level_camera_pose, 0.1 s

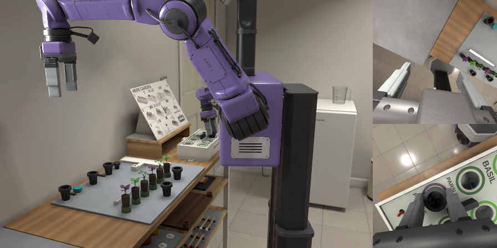R 137 512 1862, 21 96 -16, -61 -1 -79, 43. L -326 129 912, 0 100 0, 7 0 100, 94. Base. Camera 613, 0 24 97, 100 1 0
R534628715521596484439499421043 L419532478500600500507500600094 B500500500

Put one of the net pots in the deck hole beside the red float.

R534631715521597484439500421040
